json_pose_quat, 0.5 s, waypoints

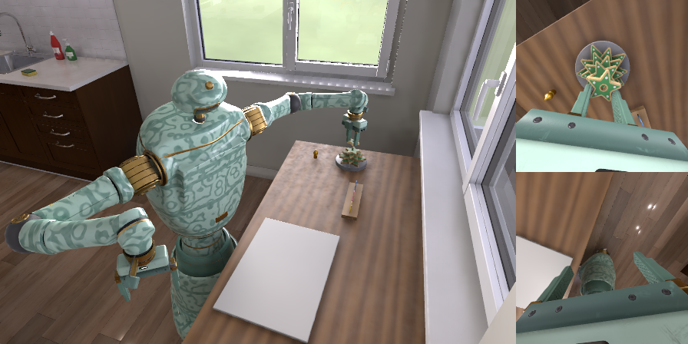R 363 -396 222, 0 -1 -100, -50 -86 1, 110. L 269 729 130, 1 1 -100, 97 -25 1, 36. Base. Camera 955 -594 943, -58 58 -56, 72 69 -4
{"right": {"position": [0.363, -0.396, 0.222], "rotation": [0.003, 0.966, -0.260, -0.001], "gripper": 0.110}, "left": {"position": [0.269, 0.729, 0.130], "rotation": [0.001, 0.791, 0.612, 0.007], "gripper": 0.036}, "base": [0.000, 0.000, 0.000]}

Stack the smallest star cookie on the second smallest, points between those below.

{"right": {"position": [0.364, -0.396, 0.221], "rotation": [0.004, 0.966, -0.259, 0.000]}, "left": {"position": [0.269, 0.729, 0.097], "rotation": [0.002, 0.791, 0.612, 0.004], "gripper": 0.034}}
